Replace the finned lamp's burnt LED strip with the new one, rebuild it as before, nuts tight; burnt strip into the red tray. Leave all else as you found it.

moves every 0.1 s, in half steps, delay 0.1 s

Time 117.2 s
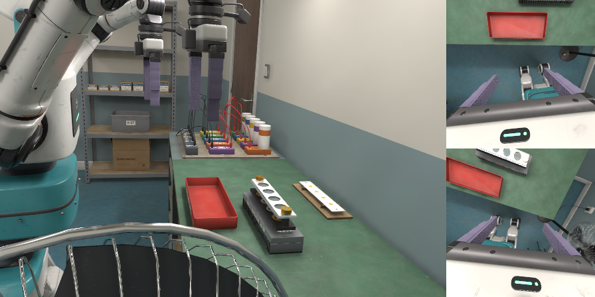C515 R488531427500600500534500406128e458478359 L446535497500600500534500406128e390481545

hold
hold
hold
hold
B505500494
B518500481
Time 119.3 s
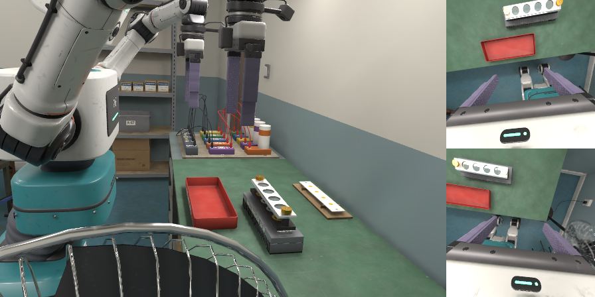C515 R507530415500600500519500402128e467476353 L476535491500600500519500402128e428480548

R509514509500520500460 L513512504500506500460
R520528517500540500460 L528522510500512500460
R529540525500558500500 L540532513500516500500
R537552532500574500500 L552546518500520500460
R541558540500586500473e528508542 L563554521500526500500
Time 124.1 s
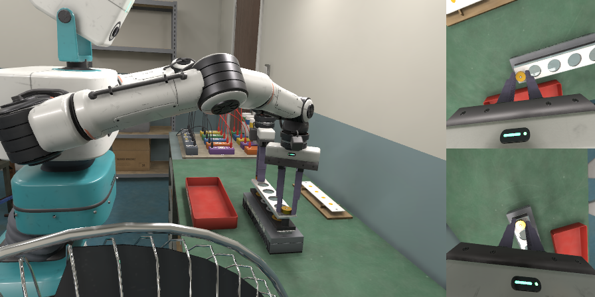C515 R543596449500600500402500519027e496512393 L532596510500600500514500401026e464515539

R500498500500398500500 L499500498500400500500
R500498500500400500500 L501500497500400500500
R498498501500400500500 L500500496498400501500
R498498501500400500500 L500500496500400500500e502486490
R498498501500398500500 L500500496500398500500e500494496
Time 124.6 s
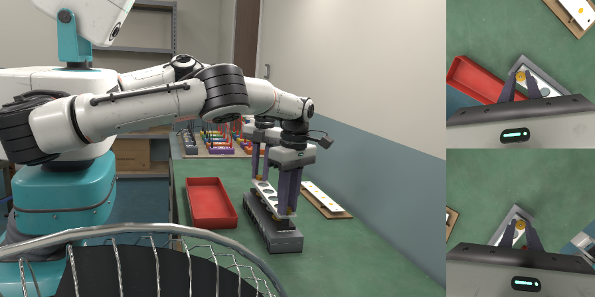C515 R544596449500600500427500431027e497516391 L532596510500600500589500454026e464512537

R498498501500398500500 L500500496500398500500
R497498499500400500500 L502500495497400499500
R497498499500400500500 L502500495497400499500
R497498499499398503500e501504502 L503500496499400498500e502488490
R497498499499406503510 L503500496500406500510
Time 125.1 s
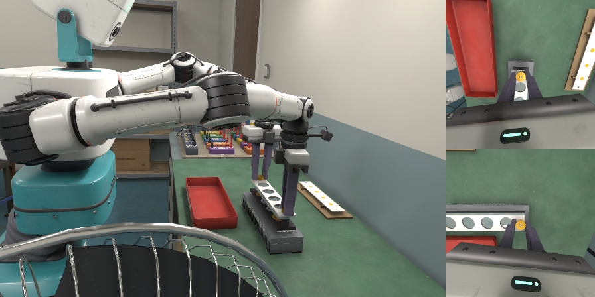C515 R544596450501600500514500401027e498519390 L532596510500600500589500546026e464511536

R497498499498442501509 L503500496499442498509
R496498497500478500500 L503500496499480498500
hold
L500500500500500500500
R500500500
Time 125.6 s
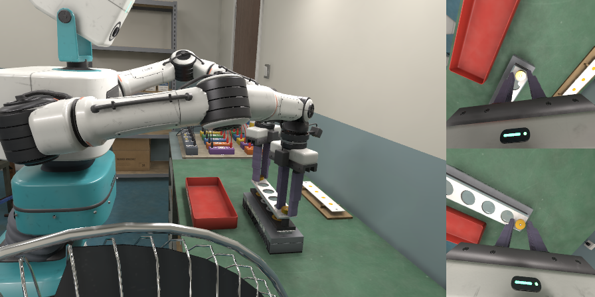C515 R543596449500600500549500413036e498519390 L532596509500600500567500574035e464509535

R501502502498510501500 L501500502500508500500
R500500500500546500500 L500500500500546500500
R500500500500586500500 L500500500500586500500e499510507
R500500500500606500500 L500500500500604500500
R500500500500608500500 L501500502500608500500e499510507
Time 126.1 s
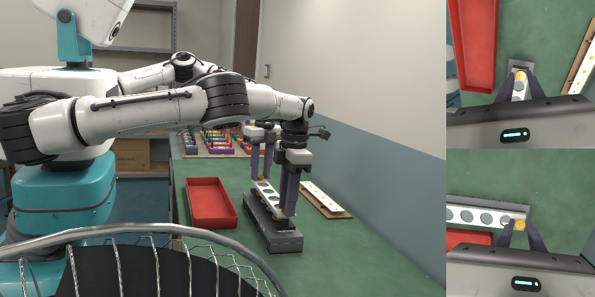C515 R543596449500600500506500400036e498519390 L532596509500600500592500539035e464510536

R500500500500608500500 L500500500500610500500
R500500500500608500500 L500498500500610500500
R500500500500610500500e495486507 L500500500500608500500e499512507
R500500500500610500500 L500502500500608500500
R500498500500608500500 L500500500500608500500e500510504
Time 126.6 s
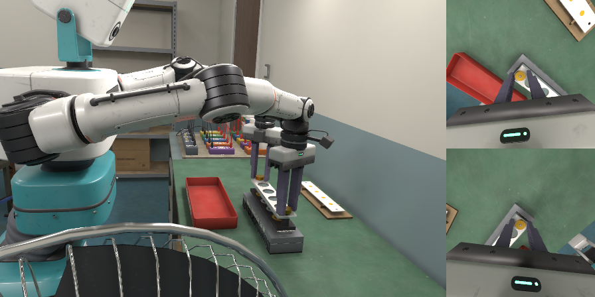C515 R543596449500600500418500443036e497516391 L532596509500600500581500441035e464514538

R500500500500608500500 L500500500500608500500
R500500500500608500500 L500500500500608500500e500510504
R500500500500608500500 L500500500500608500500
R500500500500608500500 L500500500500610500500e499506503
R500500500500610500500 L500500500500610500500
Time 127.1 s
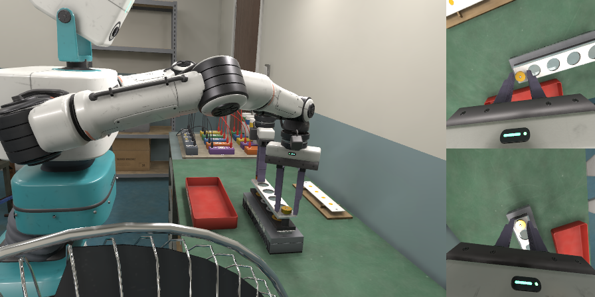C515 R543596449500600500409500541036e496513393 L532596509500600500491500400035e464517539

R500500500500610500500 L500500500500608500500
R500500500500608500500 L500500500500608500500e499508503
R500500500499608498500 L500500500500608500500
R498500501499608498500e501500497 L500500500500608500500
R498500501500608500500 L500500500500608500500
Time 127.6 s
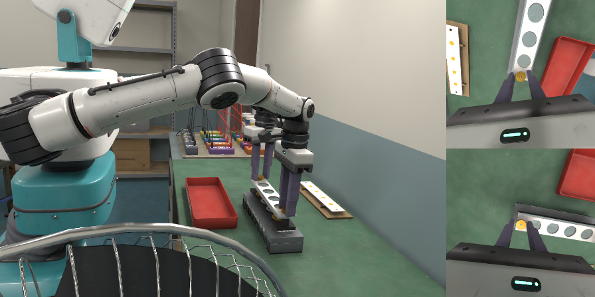C515 R543596449500600500488500599036e495510395 L532596509500600500410500456035e464519540

R502502499500608500500 L502500499499610498500e499502503
R503498501500610500500e502504499 L500500500499610498500
R498498501500610500500 L498500501500608500500
R499502498500608500500e503504496 L500502500500608500500
R500500500500608500500 L500502500500608500500
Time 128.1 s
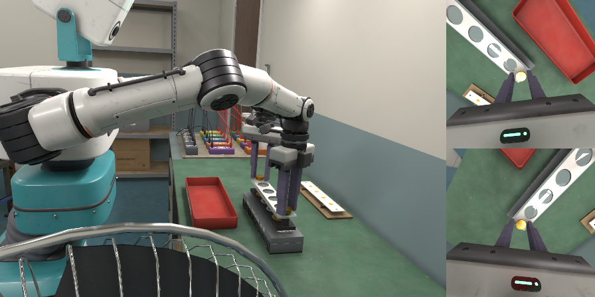C515 R543596449500600500579500561036e496511394 L532596509500600500416500554035e464521541

R500500500500608500500 L501498502499608498500
R500498500500608500500 L500500500499610498500e499504503
R500500500500610500500 L500500500500610500500
R500500500500602500500 L502500499500600500500
R500500500500562500500 L500500500500562500500
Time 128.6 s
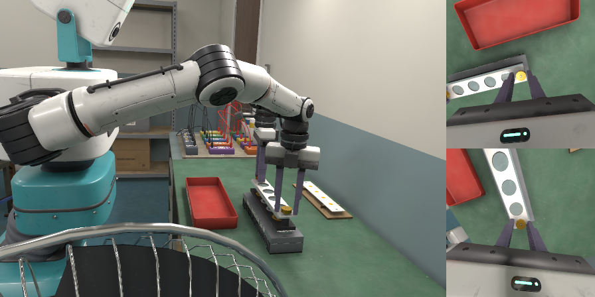C515 R543596449500600500593500464036e495509395 L532596510500600500503500600035e464523541

R500500500500522500500 L500500500500522500500
hold
R500500500500500500486 L500500500500500500487
hold
L500500500
hold
